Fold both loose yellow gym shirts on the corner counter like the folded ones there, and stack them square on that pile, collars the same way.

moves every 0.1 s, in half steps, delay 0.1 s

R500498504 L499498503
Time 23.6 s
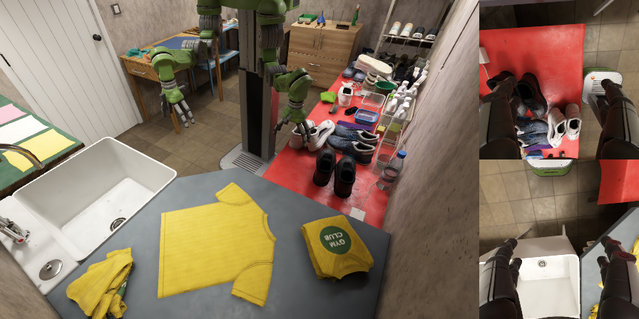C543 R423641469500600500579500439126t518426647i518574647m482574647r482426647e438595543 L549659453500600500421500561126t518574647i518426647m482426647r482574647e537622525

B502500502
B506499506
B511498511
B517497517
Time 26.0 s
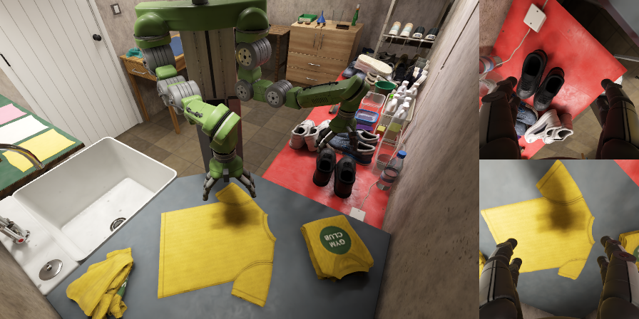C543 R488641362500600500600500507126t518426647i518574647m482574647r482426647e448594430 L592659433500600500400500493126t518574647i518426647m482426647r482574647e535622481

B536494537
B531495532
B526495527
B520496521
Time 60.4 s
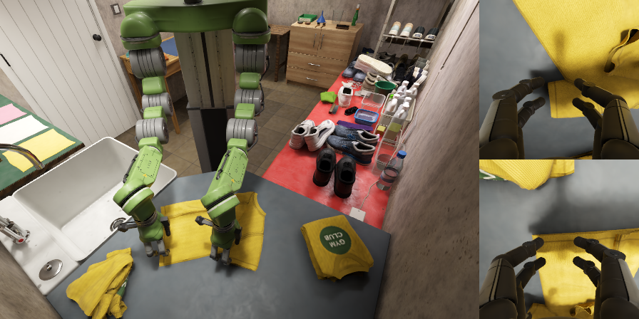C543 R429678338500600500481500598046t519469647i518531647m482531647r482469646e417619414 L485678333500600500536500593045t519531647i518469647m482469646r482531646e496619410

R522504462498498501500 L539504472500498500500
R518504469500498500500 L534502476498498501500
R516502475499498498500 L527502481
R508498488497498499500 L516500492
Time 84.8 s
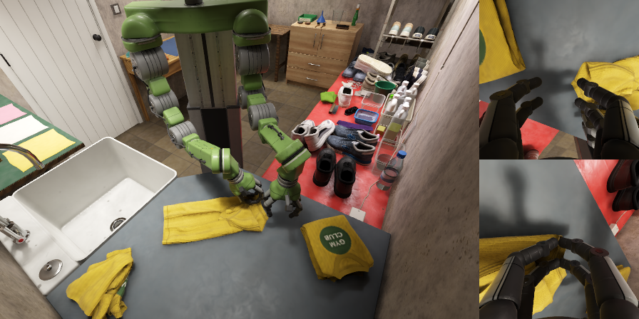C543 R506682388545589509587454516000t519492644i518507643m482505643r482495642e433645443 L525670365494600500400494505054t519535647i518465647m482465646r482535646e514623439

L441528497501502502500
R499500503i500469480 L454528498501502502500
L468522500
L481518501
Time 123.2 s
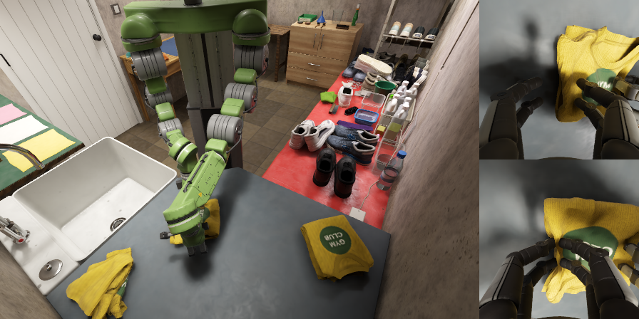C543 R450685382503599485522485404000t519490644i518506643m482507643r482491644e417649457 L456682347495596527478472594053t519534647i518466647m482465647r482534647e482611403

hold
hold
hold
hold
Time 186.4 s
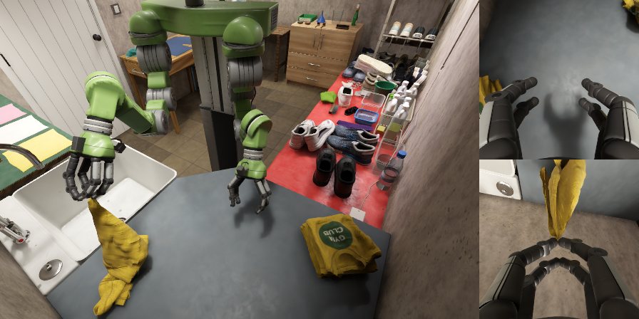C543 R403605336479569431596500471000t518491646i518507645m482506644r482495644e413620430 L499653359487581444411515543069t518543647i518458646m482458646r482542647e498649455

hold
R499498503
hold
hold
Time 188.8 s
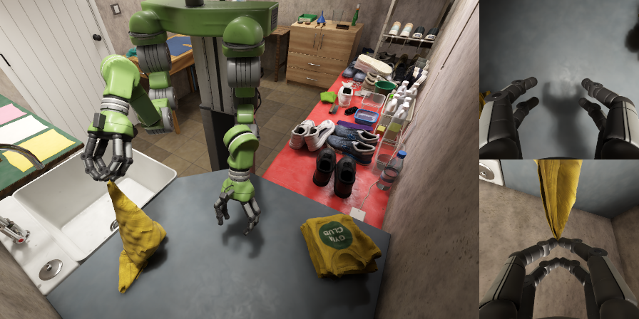C543 R418595341491562422599499488000t518491646i518507645m482506644r482495644e417620433 L489655343491591459411511545069t518543647i518458646m482458646r482542647e498642434

R527478513494490502500 L480500471507500497500
R524480512494490502500 L484500476507500497500
R520484512496492500500 L486500482506500500500
R510490509 L490498491
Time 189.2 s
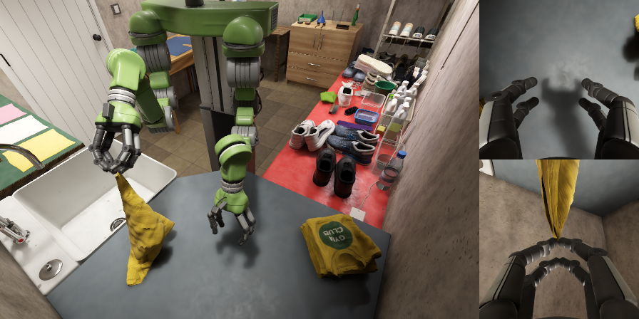C543 R424591343496559419600500495000t518491646i518507645m482506644r482495644e419619434 L486655337492594466412509546069t518543647i518458646m482458646r482542647e497637424

hold
hold
hold
hold
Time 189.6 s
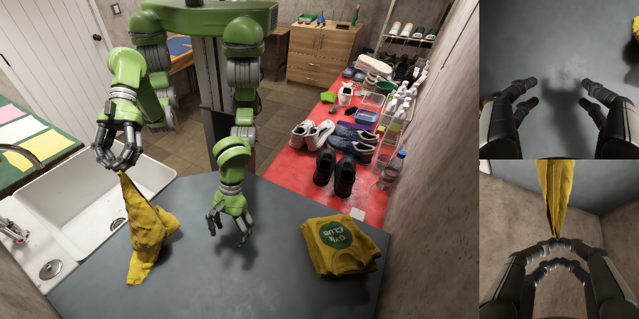C543 R425590344497559419600500496000t518491646i518507645m482506644r482495644e420619434 L485655336492594466412509546069t518543647i518458646m482458646r482542647e496636422

hold
R497498503
hold
hold
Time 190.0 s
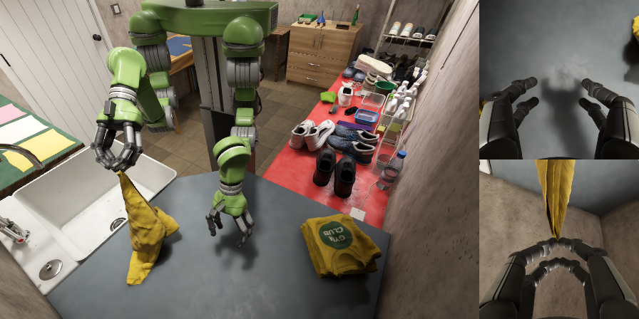C543 R425590344497559419600500496000t518491646i518507645m482506644r482495644e420619434 L485655336492594466412509546069t518543647i518458646m482458646r482542647e496636422

hold
hold
R497494503 L499492503
R497482503e500484500 L499482503e498488494
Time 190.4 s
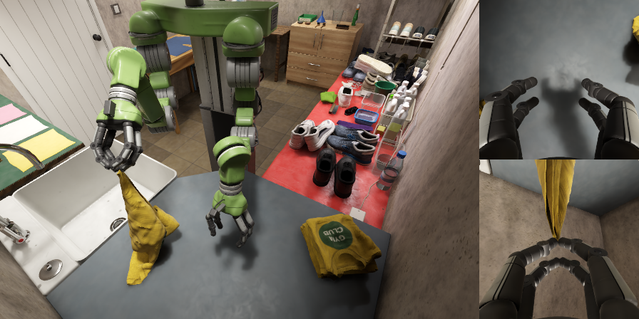C543 R425590344497559419600500496000t518491646i518507645m482506644r482495644e420619434 L485655336492594466412509546069t518543647i518458646m482458646r482542647e496636422

R500468504e500470500 L499468503e499476492
R500456504e501460497 L499456503e499464492
R500456504e500458496 L499454503e498460494
R500460504e499462498 L500460504e499460496
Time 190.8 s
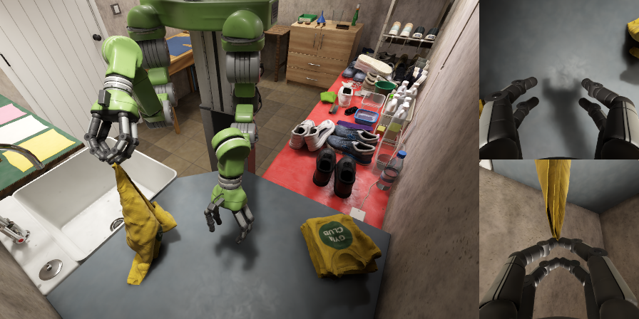C543 R424581344497559419600500496000t518491646i518507645m482506644r482495644e420611433 L485646335492594466412509546069t518543647i518458646m482458646r482542647e496629421

R500462504e500464500 L500462504e499462498
R499460503e499462498 L499460503e499462498
R499462503e500464500 L499462503e499462498
R497462503e500464500 L499462503e499462498
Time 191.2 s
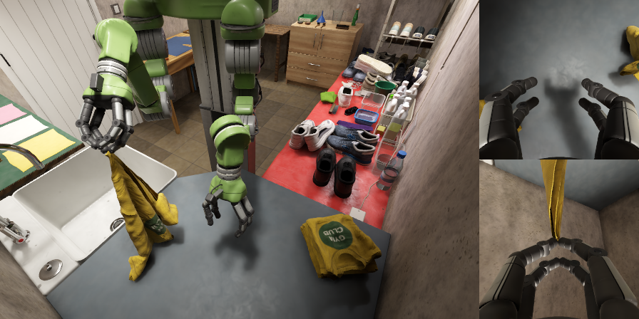C543 R425574344497559419600500496000t518491646i518507645m482506644r482495644e420604433 L485639336492594466412509546069t518543647i518458646m482458646r482542647e496623421

R498460505e500462500 L499460503e499462496
R500460504e500462500 L499460503e499462496
R500462504e500464500 L500462504e499462498
R500462504e499464498 L500462504e499464498
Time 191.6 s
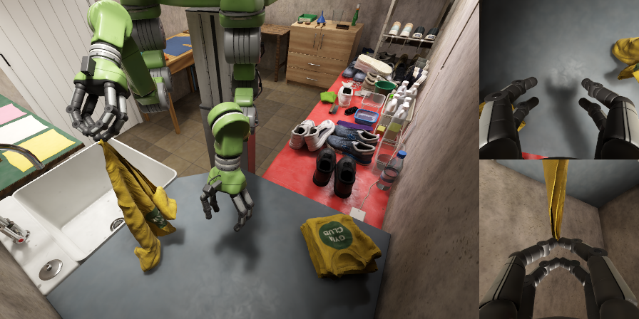C543 R425565344497559419600500496000t518491646i518507645m482506644r482495644e420594433 L485630336492594466412509546069t518543647i518458646m482458646r482542647e496613421

R499464503e499466498 L499464503e499466498
R499466503e500466500 L499466503e499466498
R497470503e499470503 L499470503e499468498
R498480505e500480504 L500480504e499476503
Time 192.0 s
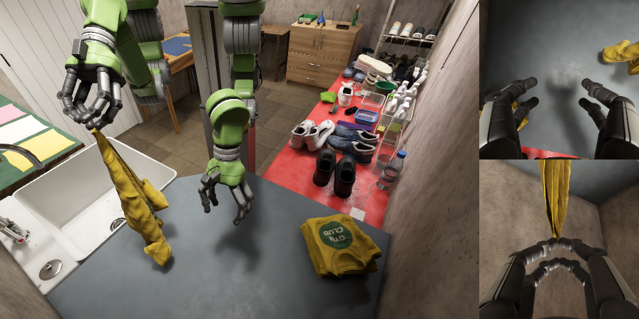C543 R425558344497559419600500496000t518491646i518507645m482506644r482495644e420588433 L485624335492594466412509546069t518543647i518458646m482458646r482542647e496607421

Le500490500
Re500498500 Le499498498
hold
hold
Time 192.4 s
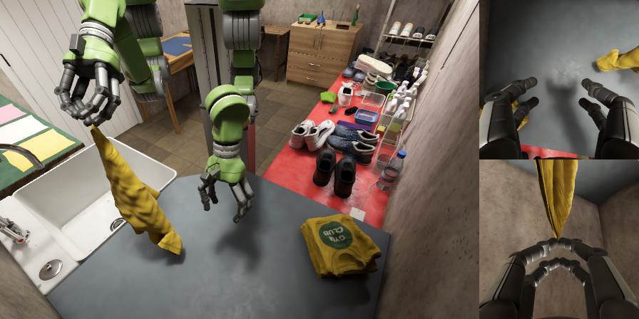C543 R424557344497559419600500496000t518491646i518507645m482506644r482495644e419586434 L485622336492594466412509546069t518543647i518458646m482458646r482542647e496604422

hold
hold
hold
hold
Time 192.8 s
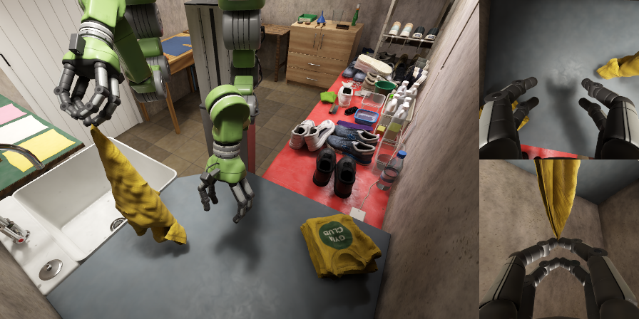C543 R424557344497559419600500496000t518491646i518507645m482506644r482495644e419586434 L485622336492594466412509546069t518543647i518458646m482458646r482542647e496604422

hold
hold
hold
hold
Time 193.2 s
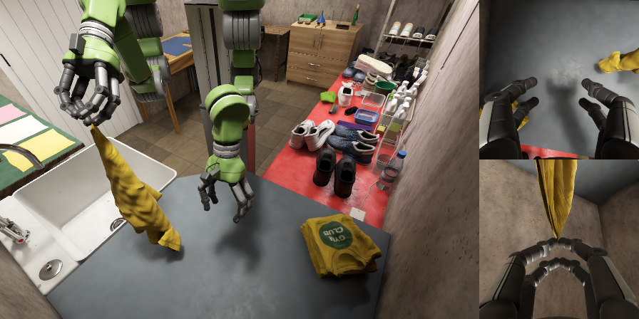C543 R424557344497559419600500496000t518491646i518507645m482506644r482495644e419586434 L485622336492594466412509546069t518543647i518458646m482458646r482542647e496604422

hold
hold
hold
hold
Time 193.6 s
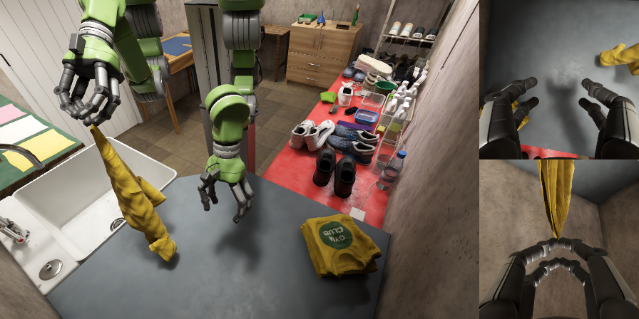C543 R424557344497559419600500496000t518491646i518507645m482506644r482495644e419586434 L485622336492594466412509546069t518543647i518458646m482458646r482542647e496604422

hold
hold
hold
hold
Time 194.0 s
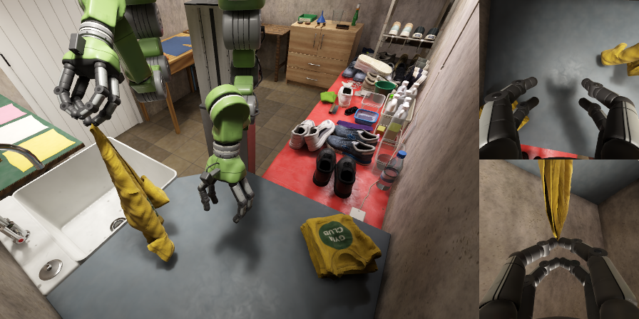C543 R424557344497559419600500496000t518491646i518507645m482506644r482495644e419586434 L485622336492594466412509546069t518543647i518458646m482458646r482542647e496604422

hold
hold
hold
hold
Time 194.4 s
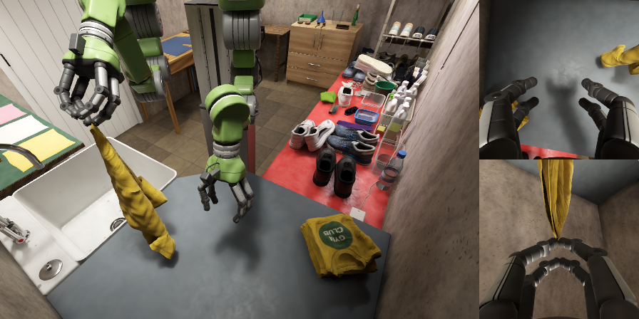C543 R424557344497559419600500496000t518491646i518507645m482506644r482495644e419586434 L485622336492594466412509546069t518543647i518458646m482458646r482542647e496604422

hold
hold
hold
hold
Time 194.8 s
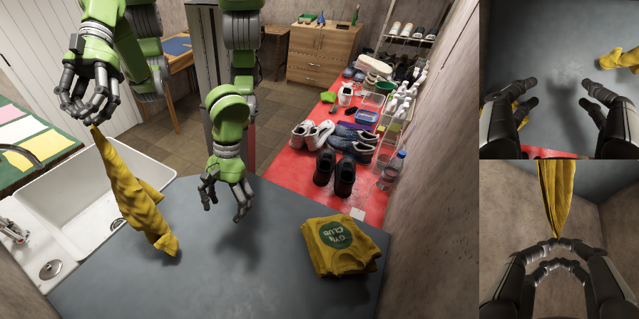C543 R424557344497559419600500496000t518491646i518507645m482506644r482495644e419586434 L485622336492594466412509546069t518543647i518458646m482458646r482542647e496604422

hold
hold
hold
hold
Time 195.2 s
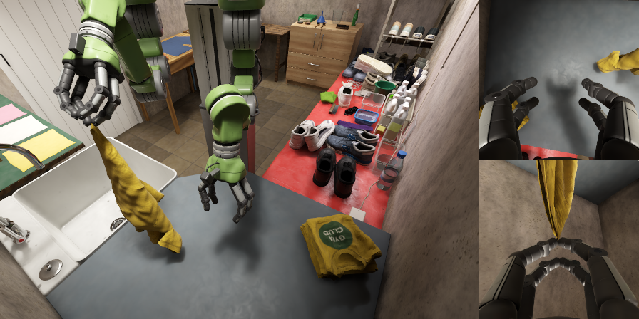C543 R424557344497559419600500496000t518491646i518507645m482506644r482495644e419586434 L485622336492594466412509546069t518543647i518458646m482458646r482542647e496604422

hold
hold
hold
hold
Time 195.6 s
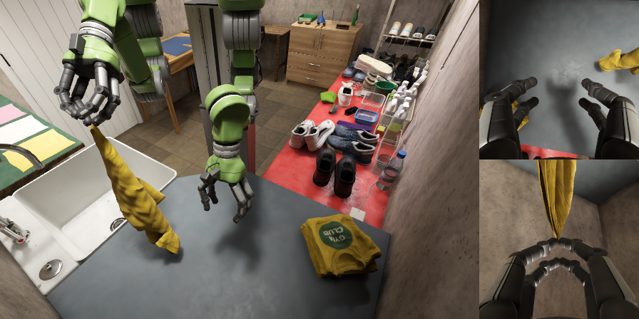C543 R424557344497559419600500496000t518491646i518507645m482506644r482495644e419586434 L485622336492594466412509546069t518543647i518458646m482458646r482542647e496604422

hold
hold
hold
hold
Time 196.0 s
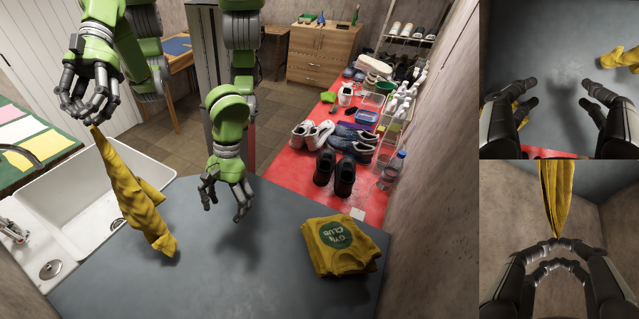C543 R424557344497559419600500496000t518491646i518507645m482506644r482495644e419586434 L485622336492594466412509546069t518543647i518458646m482458646r482542647e496604422

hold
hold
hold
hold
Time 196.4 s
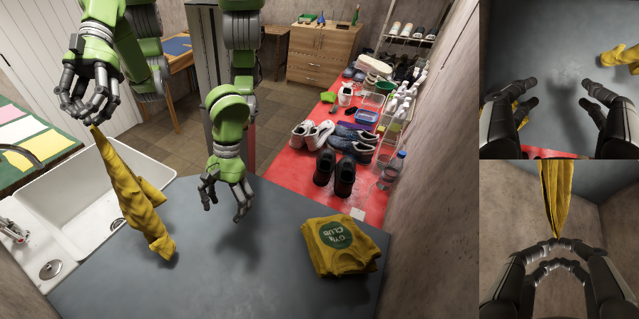C543 R424557344497559419600500496000t518491646i518507645m482506644r482495644e419586434 L485622336492594466412509546069t518543647i518458646m482458646r482542647e496604422

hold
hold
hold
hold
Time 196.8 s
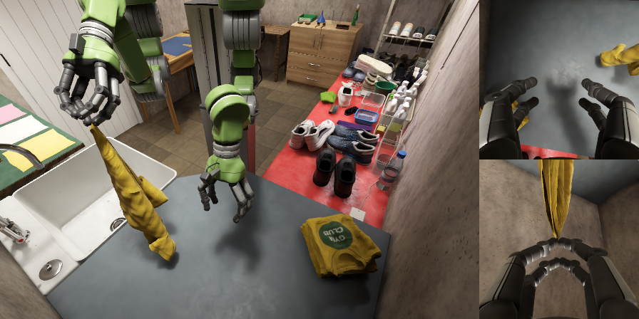C543 R424557344497559419600500496000t518491646i518507645m482506644r482495644e419586434 L485622336492594466412509546069t518543647i518458646m482458646r482542647e496604422

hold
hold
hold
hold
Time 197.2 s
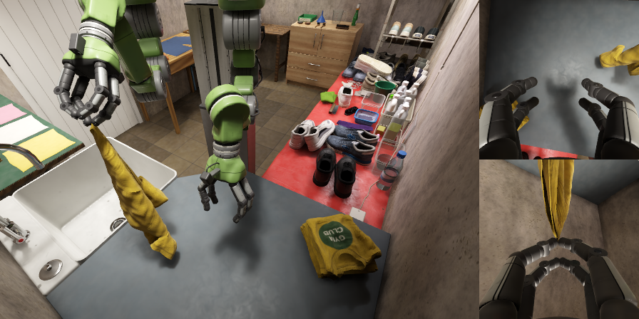C543 R424557344497559419600500496000t518491646i518507645m482506644r482495644e419586434 L485622336492594466412509546069t518543647i518458646m482458646r482542647e496604422

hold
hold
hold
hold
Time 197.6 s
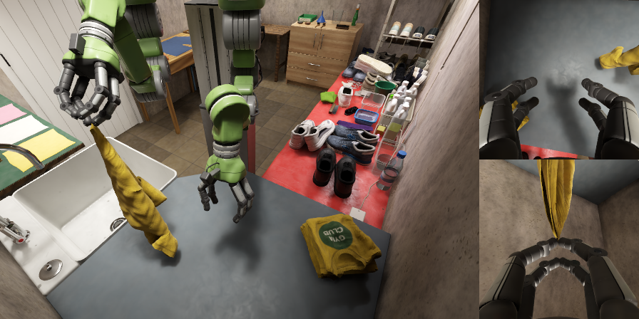C543 R424557344497559419600500496000t518491646i518507645m482506644r482495644e419586434 L485622336492594466412509546069t518543647i518458646m482458646r482542647e496604422

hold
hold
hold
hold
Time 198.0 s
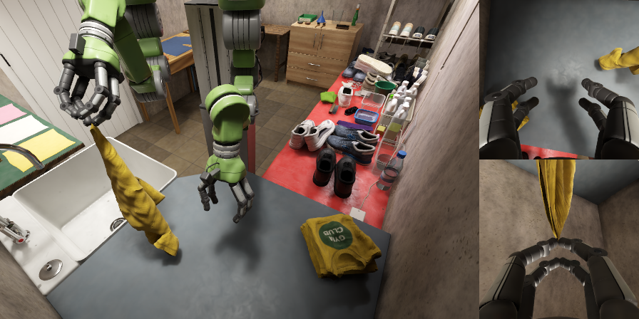C543 R424557344497559419600500496000t518491646i518507645m482506644r482495644e419586434 L485622336492594466412509546069t518543647i518458646m482458646r482542647e496604422

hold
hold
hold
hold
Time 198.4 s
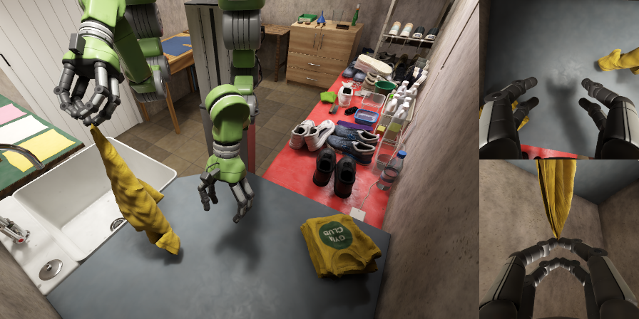C543 R424557344497559419600500496000t518491646i518507645m482506644r482495644e419586434 L485622336492594466412509546069t518543647i518458646m482458646r482542647e496604422

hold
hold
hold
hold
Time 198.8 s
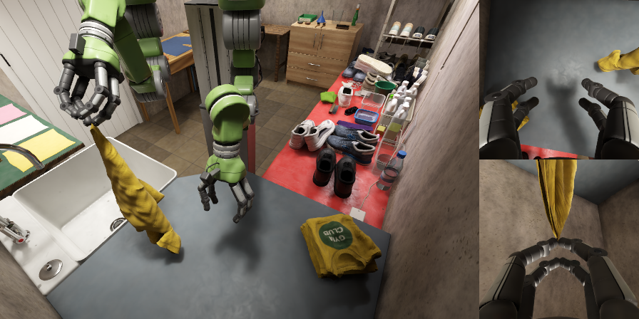C543 R424557344497559419600500496000t518491646i518507645m482506644r482495644e419586434 L485622336492594466412509546069t518543647i518458646m482458646r482542647e496604422

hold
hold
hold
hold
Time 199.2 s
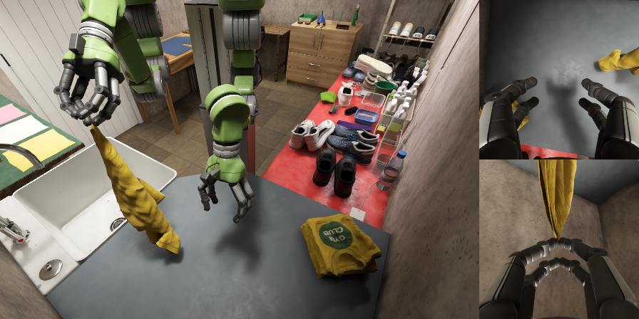C543 R424557344497559419600500496000t518491646i518507645m482506644r482495644e419586434 L485622336492594466412509546069t518543647i518458646m482458646r482542647e496604422

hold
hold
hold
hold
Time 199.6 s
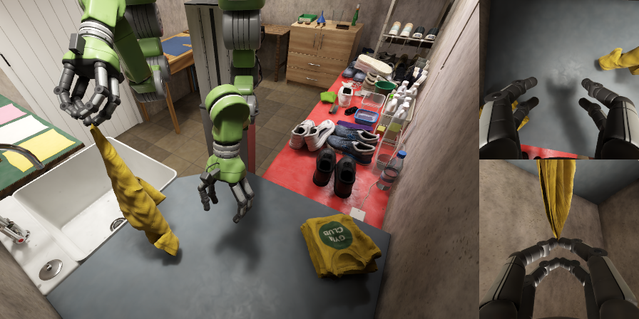C543 R424557344497559419600500496000t518491646i518507645m482506644r482495644e419586434 L485622336492594466412509546069t518543647i518458646m482458646r482542647e496604422

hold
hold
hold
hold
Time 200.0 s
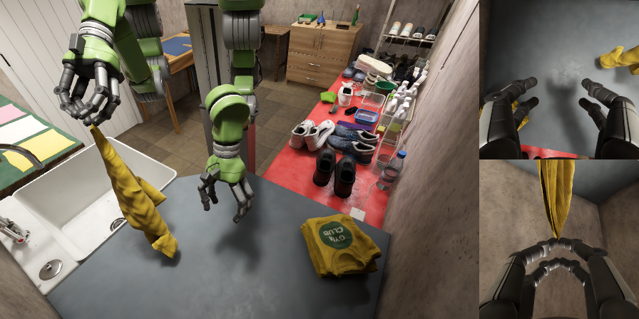C543 R424557344497559419600500496000t518491646i518507645m482506644r482495644e419586434 L485622336492594466412509546069t518543647i518458646m482458646r482542647e496604422

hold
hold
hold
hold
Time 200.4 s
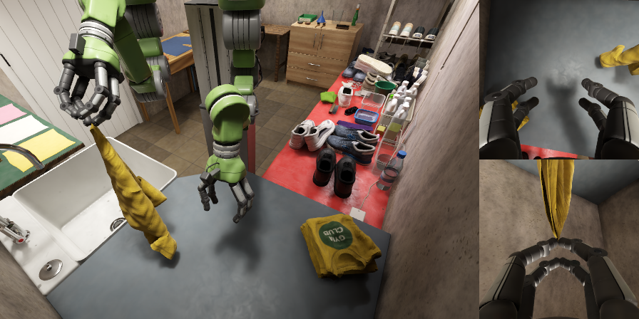C543 R424557344497559419600500496000t518491646i518507645m482506644r482495644e419586434 L485622336492594466412509546069t518543647i518458646m482458646r482542647e496604422

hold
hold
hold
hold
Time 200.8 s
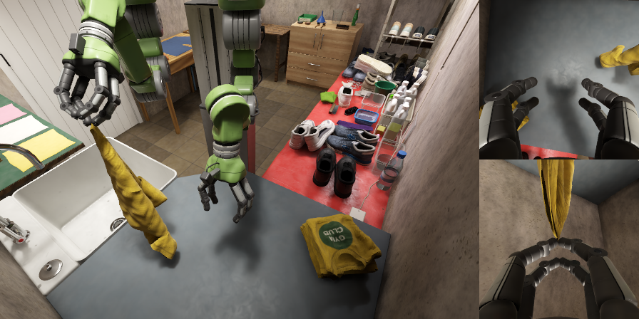C543 R424557344497559419600500496000t518491646i518507645m482506644r482495644e419586434 L485622336492594466412509546069t518543647i518458646m482458646r482542647e496604422

R497498503
R494498502500502500500 B499499502
R489498500 B498498505
R486498501500504500500 B496498508
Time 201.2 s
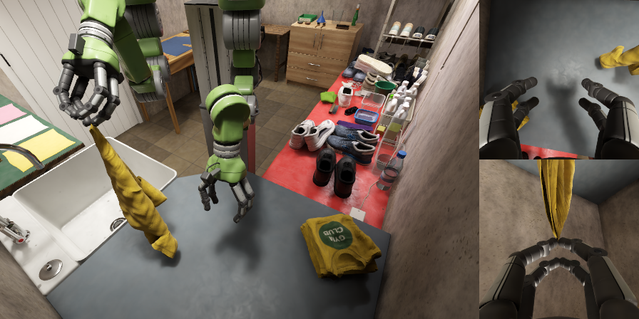C543 R424557344496559419600500495000t518491646i518507645m482506644r482495644e419586434 L486622336492594466411509546069t518543647i518458646m482458646r482542647e496604422

R481498501 L498496505 B495497510
R478498500498504501500 B495496511
R476498499498506501500 B494495513
R470498495500506500500 B493495515
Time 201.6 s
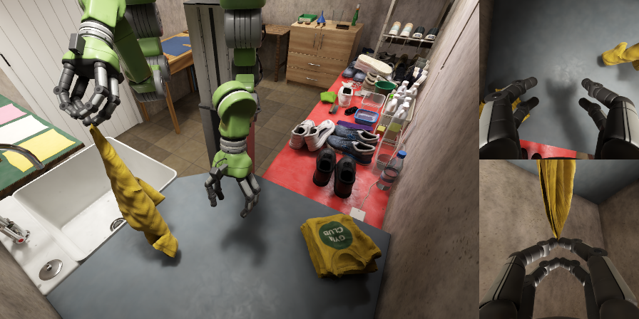C543 R424557344496558419600500496000t518491646i518507645m482506644r482495644e419586435 L490622339493594466410509543069t518543647i518458646m482458646r482542647e498604426

R467498493500508500500 B492494517
R466500494500508500500 B491494519
R464498495500508500500 B491493520
R461496494500508500500 B490493521
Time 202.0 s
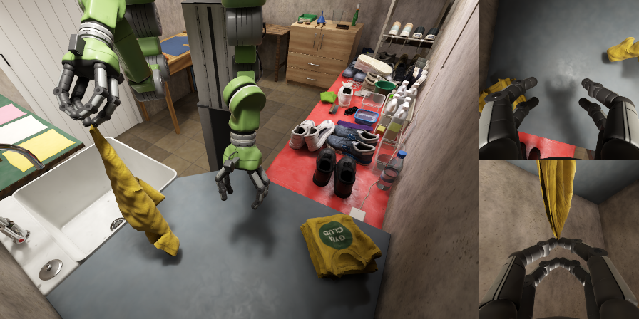C543 R424557344496559419600500495000t518491646i518507645m482506644r482495644e419585435 L497622345495594466408509538069t518543647i518458646m482458646r482542647e500604432

R458496493500510500500 B490493522
R456498491500510500500 B489493523
R458500491498510501500 B489492523
R458500491498510501500 B489491523
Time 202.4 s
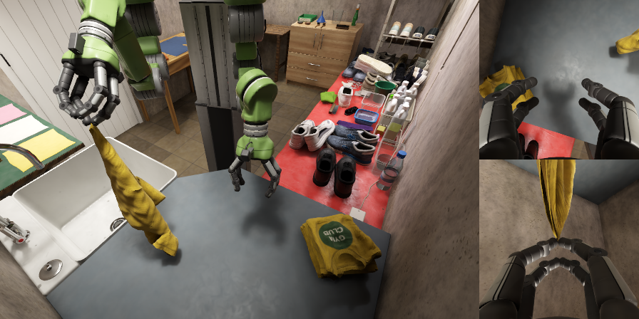C543 R424557344496559419600500495000t518491646i518507645m482506644r482495644e418584436 L505622353497594465406509532069t518543647i518458646m482458646r482542647e503604439

R456498491500510500500 B489492524
R454498492500510500500 B489492524
R456498491500510500500 B490492523
R460498492500508500500 B490492522
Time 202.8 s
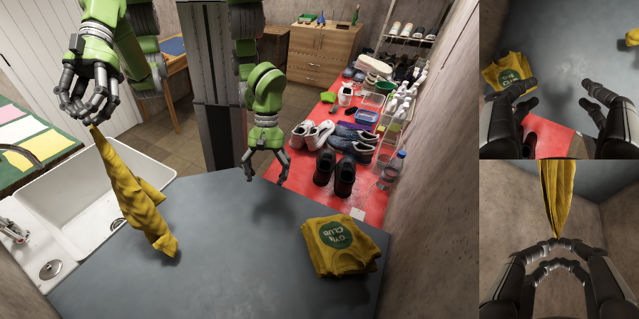C543 R424557344496559419600500495000t518491646i518507645m482506644r482495644e417584437 L514622364500594465403509524069t518543647i518458646m482458646r482542647e505604450

R460498492500508500500 B490493522
R460498492500508500500 B490493521
R463498493498508501500 B491493520
R468498495498508501500 B492494518
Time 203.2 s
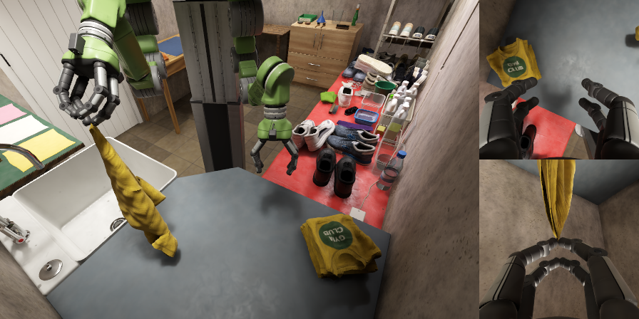C543 R424557344496559419600500495000t518491646i518507645m482506644r482495644e417583437 L520622371502594465402509518069t518543647i518458646m482458646r482542647e506604457

R468498495500508500500 B492495516
R472500494500506500500 B493495515
R476500494500506500500 B494495513
R480498497 B495496511
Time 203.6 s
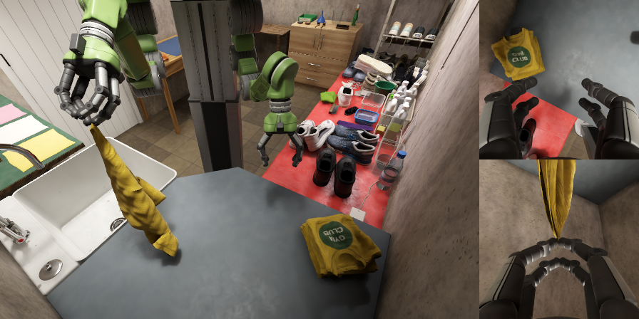C543 R424557344496559419600500495000t518491646i518507645m482506644r482495644e416583438 L526622379504594466401509513069t518543647i518458646m482458646r482542647e507604464

R482498498500504500500 B496497509
R487498501 B497498507
R492498501 B498499504
hold
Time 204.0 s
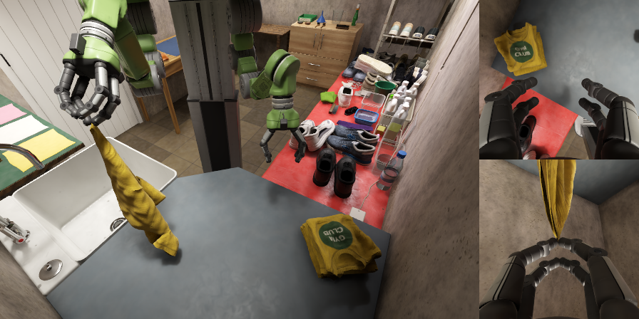C543 R424557344496559419600500495000t518491646i518507645m482506644r482495644e416583439 L527622382504594466401509511069t518543647i518458646m482458646r482542647e507604467

hold
R499498503
hold
hold
